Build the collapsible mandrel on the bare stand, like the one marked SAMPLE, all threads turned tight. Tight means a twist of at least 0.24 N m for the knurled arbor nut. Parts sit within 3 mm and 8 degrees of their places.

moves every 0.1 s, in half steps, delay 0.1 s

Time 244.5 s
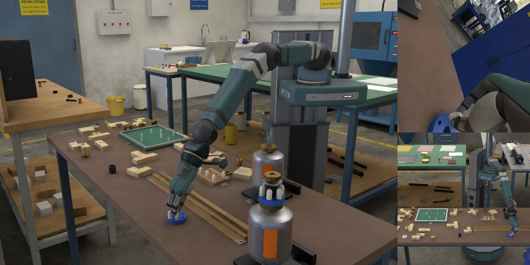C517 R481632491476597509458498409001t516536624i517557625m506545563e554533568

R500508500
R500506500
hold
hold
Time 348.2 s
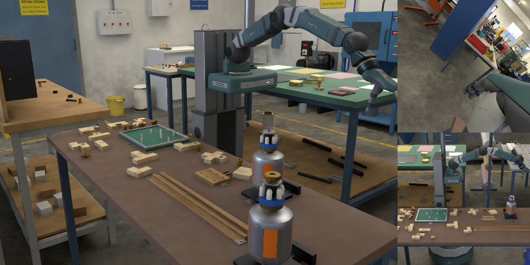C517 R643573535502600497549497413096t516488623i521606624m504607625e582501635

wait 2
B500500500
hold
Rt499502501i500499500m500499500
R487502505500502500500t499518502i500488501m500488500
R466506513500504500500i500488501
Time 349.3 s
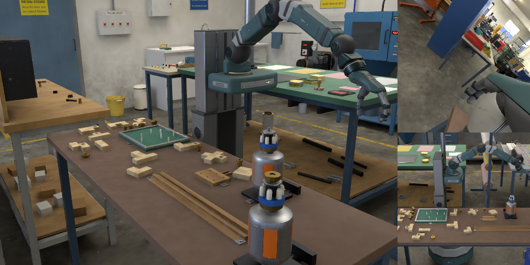C517 R630576539502600497545496411069t515507625i521590626m504591625e576491638

R379520542502516501500t500504500i500495500m500495500
R377522542502516501500t500503500i500495500m500495500
R375522541502518501500
R375520541502518501500t500501500m500498500
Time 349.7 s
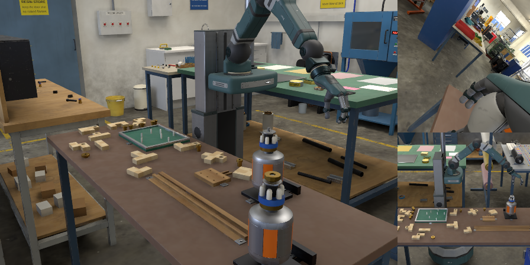C517 R605580548502600496534496406052t515513625i521581626m504581625e566479644

R375520541502520501500t501505499i500495499m500497499
R375520541502520501500t500502500i500498500m500499500
R375520541502522501500t500499500i500501500
R373522540502522501500t500498500m500501500
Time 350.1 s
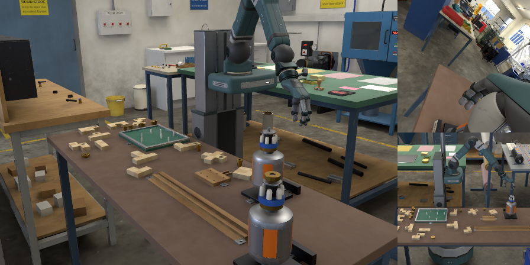C517 R579584558501600496520496402044t515517624i521576625m504577625e556472649

R373522540502524501500
R373520540502524501500
R374520543502526501500
R372520541502526501500
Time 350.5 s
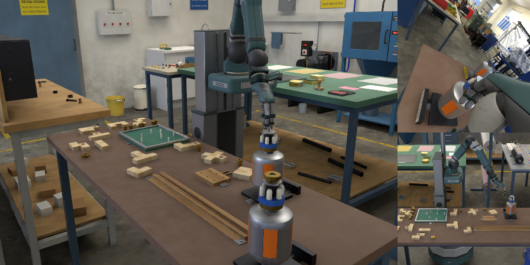C517 R554589567501600497503497400048t515515624i521578625m504578625e547469653

R372522541502528501500
R372522541502528501500
R371520543502528501500
R371520543502530501500
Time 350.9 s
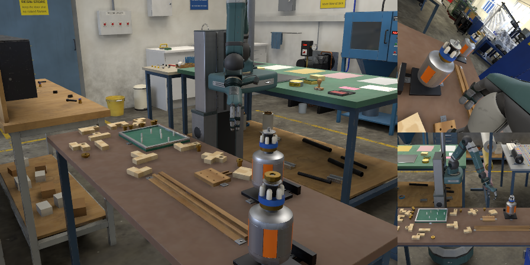C517 R528593576500600497483498401048t515515624i521578625m504578625e537468655

R369520542502530501500
R371522543502530501500
R371522543502530501500
R371522543502530501500
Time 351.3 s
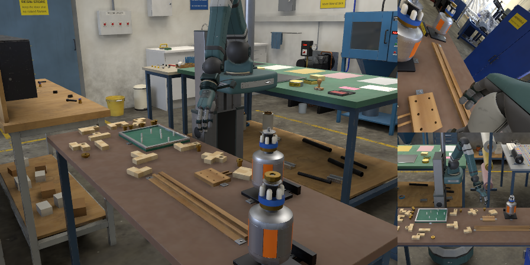C517 R502598585500600498462498408048t515515624i521578625m504578625e526469655

R370522545502530501500
R368522543502528501500
R371522543502528501500
R371522543499528502500
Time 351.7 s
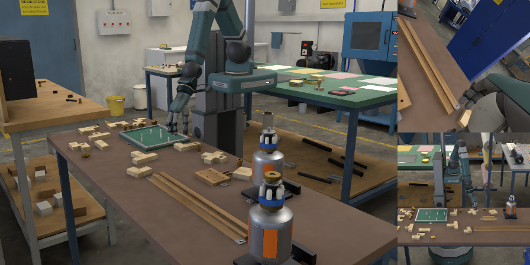C517 R476602594500600499443500418048t515515624i521578625m504578625e514473656

R370522545499526502500
R371524546502524501500
R373524544502524501500
R373526544500524500500
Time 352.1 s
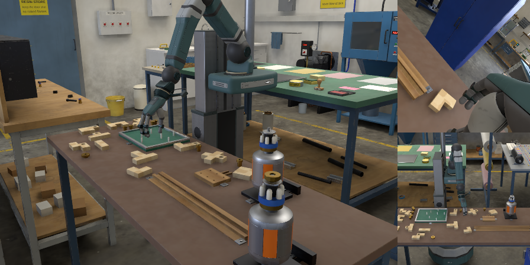C517 R450607603500600500428500430048t515515624i521578625m504578625e501479659

R374526545500522500500
R374526545502520501500
R374526545500520503500
R374528545499518502500
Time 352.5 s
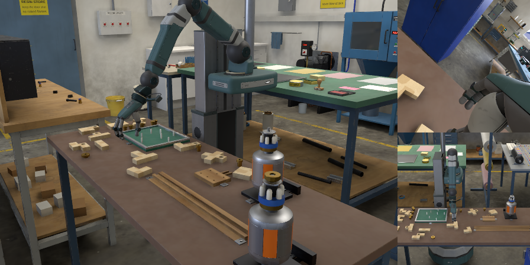C517 R424612612501600500418501443048t515515624i521578625m504578625e488489662

R375532544500518500500
R375534544500516500500
R378536543500514503500
R384538542500514503500
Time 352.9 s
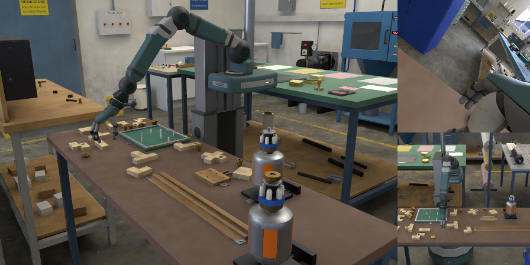C517 R398619622501600500411501455048t515515624i521578625m504578625e476503666

R401538535499512502500
R424538527499508502500
R451534517499504502500
R477530508499502502500
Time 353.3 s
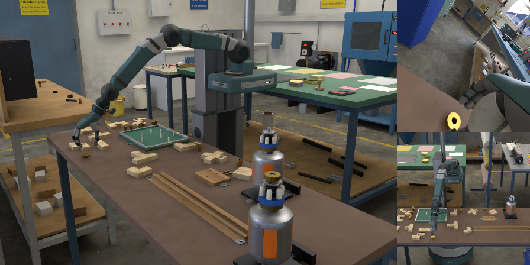C517 R378627629501600500407501462048t515515624i521578625m504578625e468520670

R490524503
R497516500
R500510500
hold
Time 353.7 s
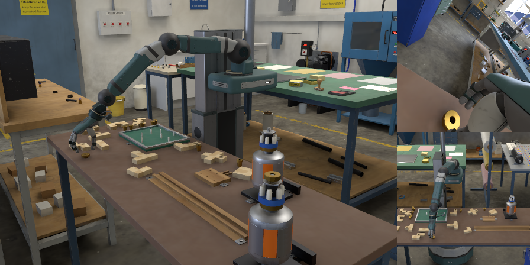C517 R374632630500600500407500464048t515515624i521578625m504578625e466527670

R500500500500500500500
hold
hold
R500508500
R500518500
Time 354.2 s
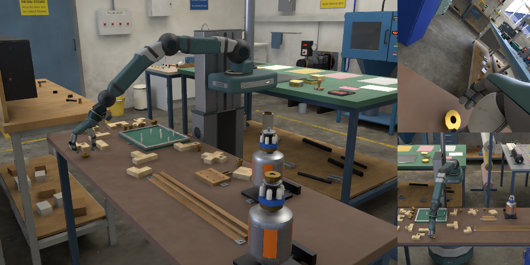C517 R374633630500600500407500464048t515515624i521578625m504578625e466528670

R500524500
R498520499
R498514499
R500512500
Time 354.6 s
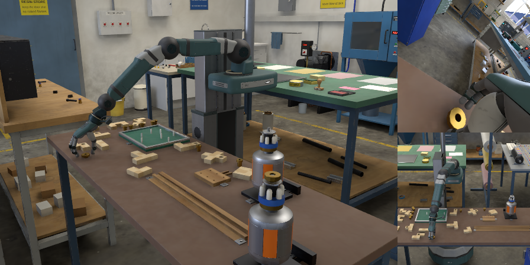C517 R374637630500600500407500463048t515515624i521578625m504578625e466532670

R500506500
hold
hold
Rt500505500i500495500m500495500
hold
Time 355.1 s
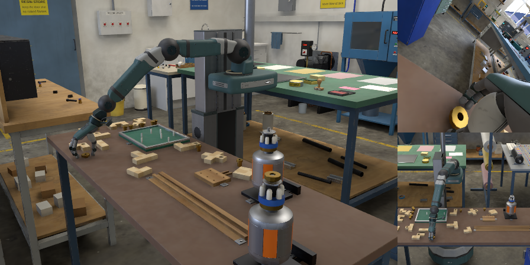C517 R374638630500600500407500463048t515515624i521578625m504578625e465533670

Rt500505500i500495500
Rt500504500i500495500m500496500
Rt500504500i500495500m500496500
Ri500495500m500496500
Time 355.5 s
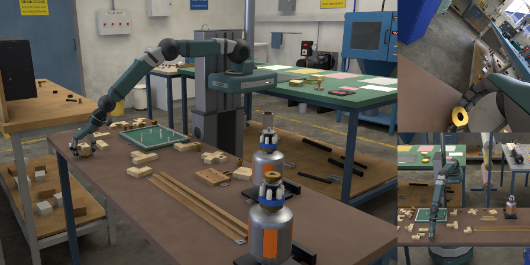C517 R374638630500600500407500463035t515521624i521571625m504572625e465533670

Rt500504500i500495500m500496500
Rt500499500i500499500m500496500
Rm500496500
Rm500496500
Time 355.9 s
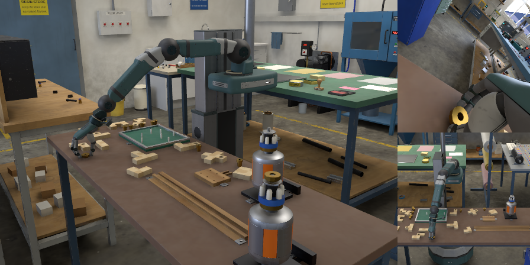C517 R374638630500600500407500463031t515522624i521568626m504567625e465533670

Rt500505499i500496499m499500500
Rt500512498i500493498m500499499
Rt501517496i499490497m500498498
Rt501516496m500496498
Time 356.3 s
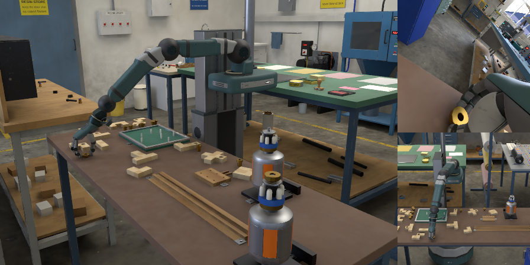C517 R374638630500600500407500463028t515523624i521567625m504567625e465533670

Rt501515497i499490498m500495499
Rt501509498i500493498m500497499
hold
Ri500493498
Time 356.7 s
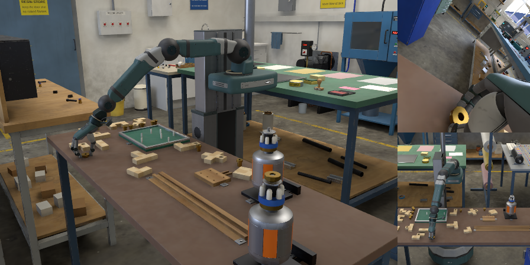C517 R374638630500600500407500463027t515524624i521566625m504567625e465533670

Rt501510498
R503496500
R504482498
R512464494500498500500
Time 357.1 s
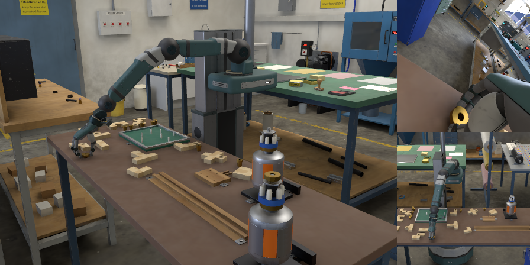C517 R375638630500600500407500463027t515524624i521566625m504567625e465533670

R536450481500494500500
R560442467500492500500t501511498
R579442458500488500500t501513497i499492498m501496499
R587446454500486500500t501514497i499491498
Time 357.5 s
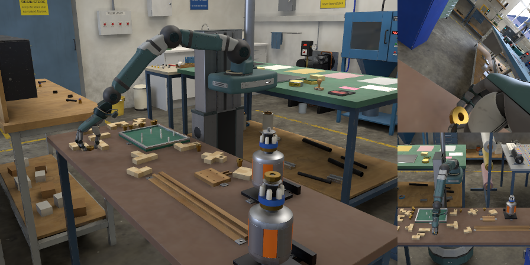C517 R383627625500600500409500459027t515524624i521566625m504567625e468520668

R592450450501486498500t501515497i499490498m500495499
R593454449501486498500
R594456447501484498500
R594458447501484498500
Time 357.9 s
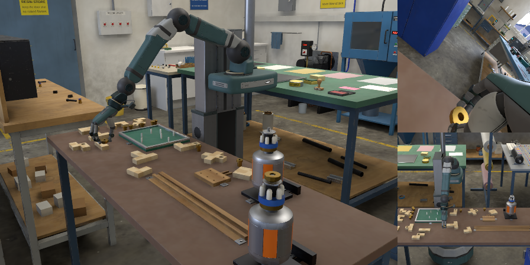C517 R403617615499600500414499450027t515524624i521566625m504567625e477502664

R597460447500484497500
R597460447498484499500
R597460447500482500500
R597462447501482498500
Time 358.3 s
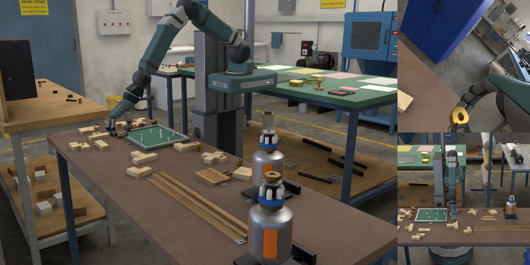C517 R423608604499600500420499440027t515524624i521566625m504567625e488490660

R597464444501482498500
R597464444501480498500
R598462445500480500500
R598464445500480500500
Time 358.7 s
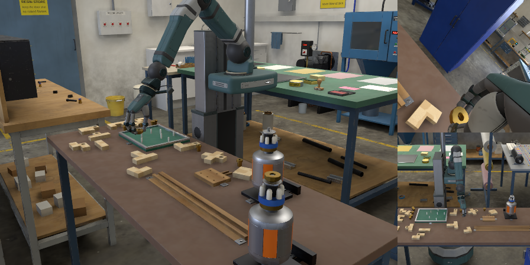C517 R443600593500600500430500429027t515524624i521566625m504567625e499482657

R600464446501480498500
R600466446501480498500
R598464445500478500500
R600464446500478500500
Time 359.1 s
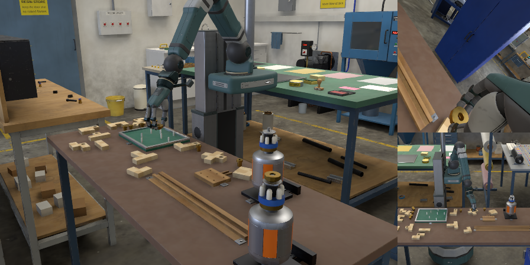C517 R463593582500600500442500419027t515524624i521566625m504567625e510476656

R600466446500478500500
R600466446498480499500
R601466444498480499500
R601468444501478498500
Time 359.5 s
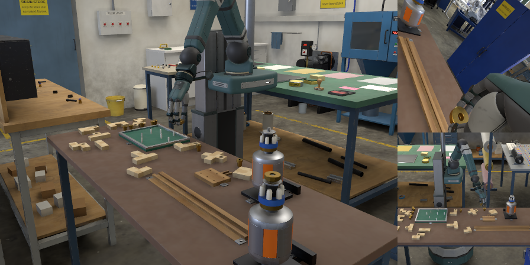C517 R484586571500600500456499410027t515524624i521566625m504567625e520472655

R600468446501478498500
R602468447500478500500
R602468447498478499500
R602470447500480500500
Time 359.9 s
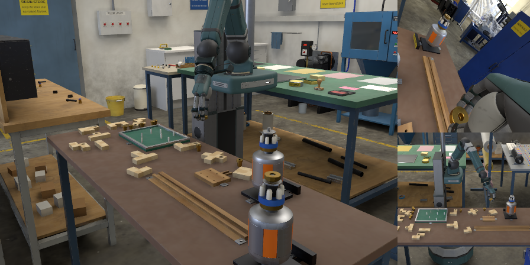C517 R504579559500600500471500404027t515524624i521566625m504567625e529470653

R600470446500480500500t500515497m501495498
R602472447500480500500
R604474447498482499500
R604476447498482499500
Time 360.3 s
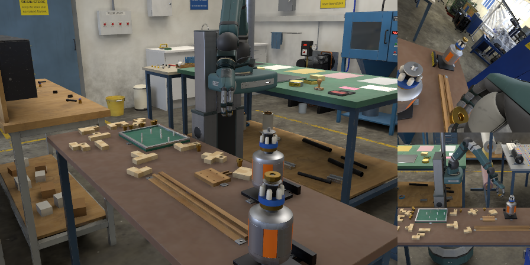C517 R525573548500600500486500401027t515524624i521566625m504566625e536471650

R602480447500482500500
R598486449500482500500
R585496457500486500500
R566504466498490499500
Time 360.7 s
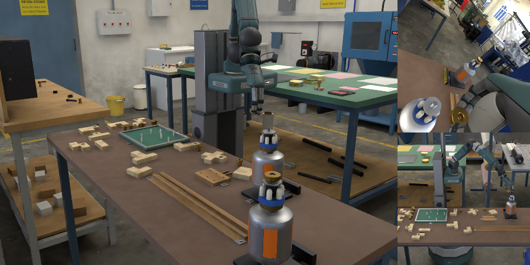C517 R546569537500600501499501400027t515524625i521566625m504567625e543475645

R542512479498494499500
R523518489
R510516497
R503510500
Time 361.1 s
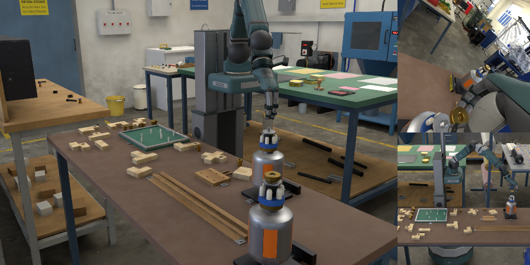C517 R553572533500600500503500400027t515524625i521566625m504567625e546479640

R502504501
hold
R500500500
hold
R500502500
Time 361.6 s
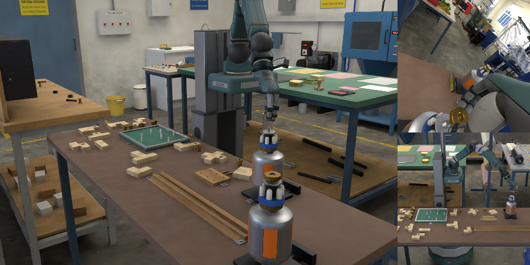C517 R554573533500600500503500400027t515524625i521566625m504567625e546480640

R502512501499498502500
R502522501500496503500
R502522501
R502520501
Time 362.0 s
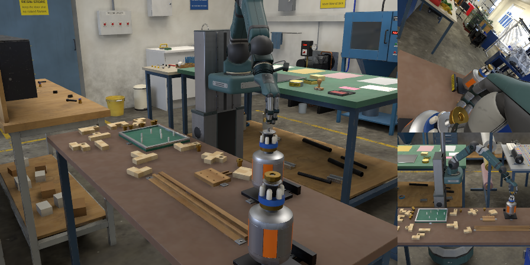C517 R554576533499600500504500400027t515524625i521566625m504567625e547481639

R500516503499498502500
R499512502
R500510500500500500500
R500508500
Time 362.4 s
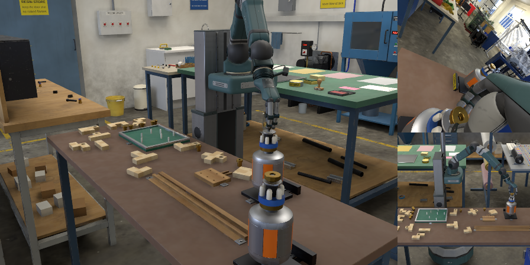C517 R554580533498600500505500400027t515524625i521566625m504567625e547482638

R500506500
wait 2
Rt501511498i500493498m500496499
Rt500503500i500498500m500499500
Rt500499500i500501500m500501500
Rt500497500i500503500m500503500
Rt500495500i500506500m500506500
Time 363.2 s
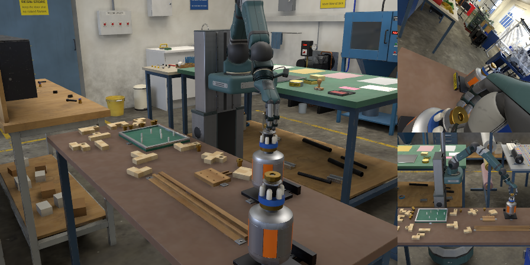C517 R554581533499600500505500400029t515523625i521567626m504567625e547483637

Rt500483499i499520499m500518499
Rt500482500i500522500m500520500
Ri500515500
Rt500494500i500505500
